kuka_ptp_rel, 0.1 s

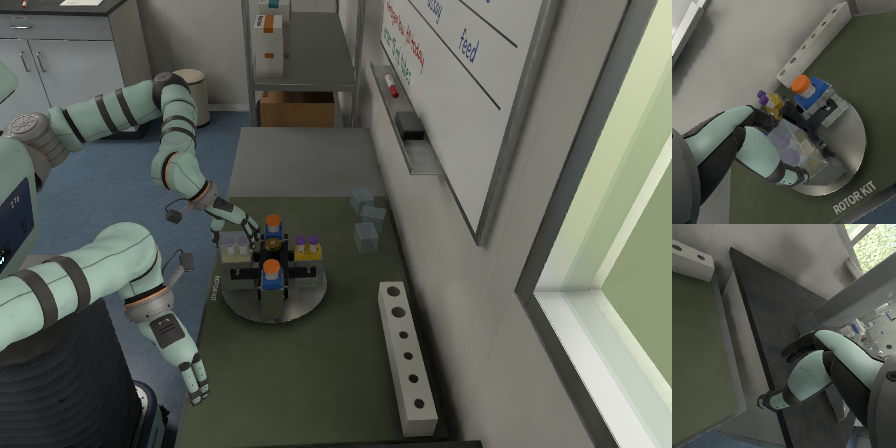R joints 126 82 -104 119 -140 112 -102, 512 -308 200, 0 0 -100, 58 -81 0, 60, tips 12 3 105, 17 75 105, 3 75 105. L joints 110 51 -84 113 92 -95 120, 537 56 151, 0 2 -100, -100 -2 0, 60, tips 12 -5 104, 17 -77 107, 3 -76 105. Torso joints 157. Base. Camera 677 -721 801, 8 79 -61, 100 -7 4

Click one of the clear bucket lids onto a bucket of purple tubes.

R: GRIP(59.5)
L: PTP_REL {A1 0.56, A2 0.34, A3 0.25, A4 0.03, A5 0.83, A6 -0.23, A7 -0.29}
L: GRIP(45.3)
